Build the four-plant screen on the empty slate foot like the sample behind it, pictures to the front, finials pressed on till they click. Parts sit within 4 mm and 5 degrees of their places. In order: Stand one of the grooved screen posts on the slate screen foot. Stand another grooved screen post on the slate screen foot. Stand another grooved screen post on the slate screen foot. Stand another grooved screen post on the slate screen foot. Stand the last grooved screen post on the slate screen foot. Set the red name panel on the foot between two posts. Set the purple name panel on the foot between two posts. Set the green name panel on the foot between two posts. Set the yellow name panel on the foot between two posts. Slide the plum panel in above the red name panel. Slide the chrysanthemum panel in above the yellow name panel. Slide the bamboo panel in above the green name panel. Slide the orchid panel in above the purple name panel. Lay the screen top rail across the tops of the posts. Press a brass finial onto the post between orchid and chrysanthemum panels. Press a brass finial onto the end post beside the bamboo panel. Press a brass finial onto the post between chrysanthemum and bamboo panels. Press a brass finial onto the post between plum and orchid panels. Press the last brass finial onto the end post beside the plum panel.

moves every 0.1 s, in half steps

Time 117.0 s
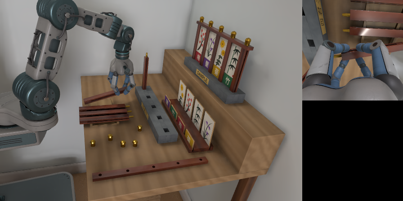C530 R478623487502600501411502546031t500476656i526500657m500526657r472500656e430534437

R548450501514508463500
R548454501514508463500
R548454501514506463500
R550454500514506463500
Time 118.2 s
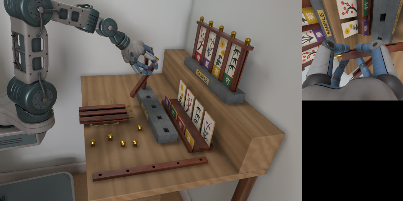C530 R510593487574563525440544567031t500476656i526500657m500526657r472500656e416529422

R534470502519504467500m498473485
R525486502516504470500m498473485
R514498502512502477500m498472485
R506506501507500488500m498472485
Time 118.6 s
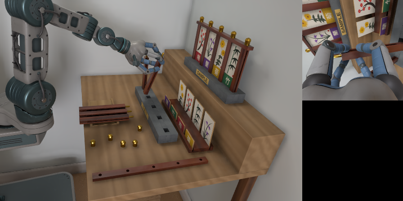C530 R516589488585543529451548573031t500476656i526500657m500526657r472500656e417530423

R501506498504500495500m498473485r527501486
Rm498473485r527501486
R501502498i472501485m498472485r527501486
Ri472501485m498472485r527501486
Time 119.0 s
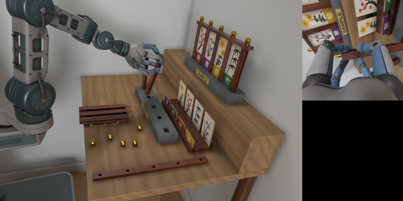C530 R517590487586541530452547574031t500476656i526500657m500526657r472500656e417530424

Ri472501485m498472485r527501486
R500502500i472501485m498472485r527501486
R505512498i472501485m497472485r527501486
R509522495502500501500i472501485m497472485r527501486
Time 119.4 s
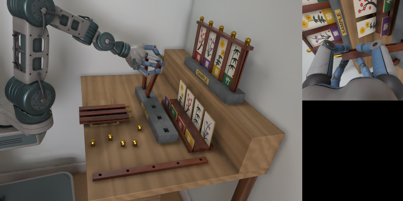C530 R517591487586541530452547574031t500476656i526500657m500526657r472500656e418530424

R511520494504500502500t500516492i472501485m497472485r527501486
R509510495i472501485m497472485r527501486
R510504493i472501485m497472485r527501486
R511502494498500499500i472501485m497472485r527501486
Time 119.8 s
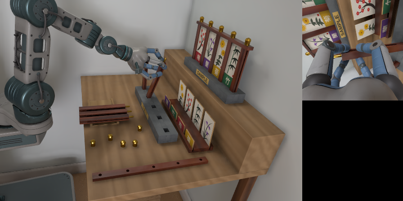C530 R520594486586541531452546575031t500476656i526500657m500526657r473500656e419530425

R500502500494500493500i472501485m497472485r527501486
R485500509491500485500i472501485m497472485r527501486
R474502515489500480500i473501485m497472485r527501486
R469504517487500479500i473501485m497472485r527501486
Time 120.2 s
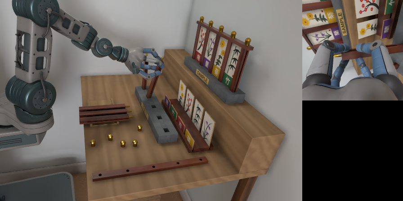C530 R516594488590534529457554572031t500475656i525500657m500526657r473500656e419531428

R465506520486500478500i473501485m497472485r527501486e497514542
R467506520486500478500i473501485m497472485r527501486
R471510516488500482500i473501485m497472485r527501486
R478514514493500486500i473501485m497472485r527501486
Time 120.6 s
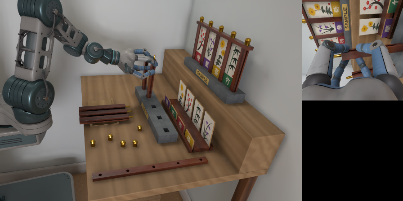C530 R510595492593524526464565567031t500476656i526500657m500526657r473500656e419533437

R486518507495500491500i473501485m497472485r527501486
R494520504i473501485m497472485r527501486
R499524502t499516492i473501485m496472485r527501486
R499522502t499516492i473501485m496472485r527501486
